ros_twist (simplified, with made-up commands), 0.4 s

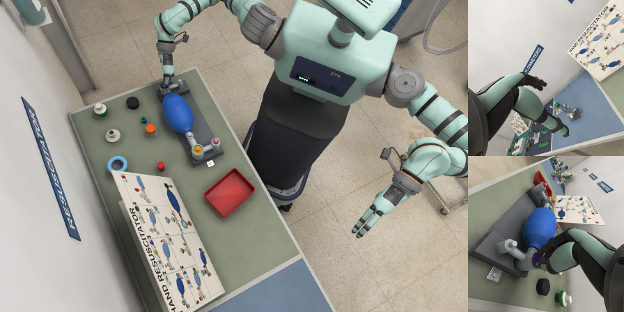R 212 -503 95, 21 -19 -96, 82 57 7, 4, tips 13 29 104, 20 46 105, 5 46 105. L 519 214 365, 42 -2 -91, -83 39 -39, 81, tips 13 10 103, 20 -89 104, 6 -89 105. Base. Camera 825 -78 1156, -39 -7 -92, -38 92 8

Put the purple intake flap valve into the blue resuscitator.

right_twist: {linear: {x: 0.001, y: 0.001, z: -0.012}, angular: {x: 0.00, y: 0.00, z: 0.00}}
right_gripper: {position: 0.000}
right_thumb: {thumb_x: 0.000, thumb_y: 0.000, thumb_z: 0.000}
right_index: {index_x: 0.000, index_y: 0.000, index_z: 0.000}
right_middle: {middle_x: 0.000, middle_y: 0.000, middle_z: 0.000}
left_twist: {linear: {x: -0.001, y: 0.002, z: 0.000}, angular: {x: 0.00, y: 0.00, z: 0.00}}
left_gripper: {position: 0.081}
left_thumb: {thumb_x: 0.000, thumb_y: 0.000, thumb_z: 0.000}
left_index: {index_x: 0.000, index_y: 0.000, index_z: 0.000}
left_middle: {middle_x: 0.000, middle_y: 0.000, middle_z: 0.000}
cmd_vel: {linear: {x: 0.000, y: 0.000}, angular: {z: 0.000}}
